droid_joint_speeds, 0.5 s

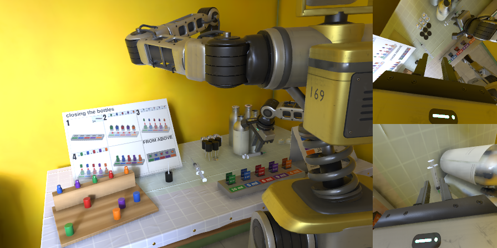R joints 43 10 -60 71 25 -69 -52, 545 -27 810, 42 10 -90, 88 21 43, 24. L joints 95 40 -78 94 -87 95 -168, 492 157 1125, 13 -12 -98, -68 -73 0, 35. Torso joints 474. Base. Camera -532 367 1293, 94 -9 -31, -11 -99 -4

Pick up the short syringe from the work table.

[0.00, -0.01, 0.00, -0.03, 0.00, 0.02, -0.01, 0.78, 0.00, 0.00, 0.00, 0.00, 0.00, 0.00, 0.00, 0.68, 0.000, 0.000, 0.000, 0.000]
